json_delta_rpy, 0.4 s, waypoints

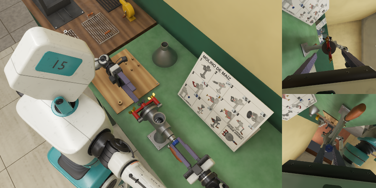R 267 -366 999, 25 97 0, -88 23 -41, 30. L 346 -67 999, -25 -97 0, -1 1 100, 108. Base. Camera -42 -536 2096, 33 36 -88, 62 -78 -9

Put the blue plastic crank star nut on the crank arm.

{"right": {"position": {"x": 0.8, "y": 0.7, "z": -0.9}, "rotation": {"roll": 18.1, "pitch": 51.5, "yaw": 8.7}, "grip": 0.00}, "left": {"position": {"x": -3.7, "y": -3.8, "z": -0.1}, "rotation": {"roll": 0.3, "pitch": 0.5, "yaw": 0.0}}}
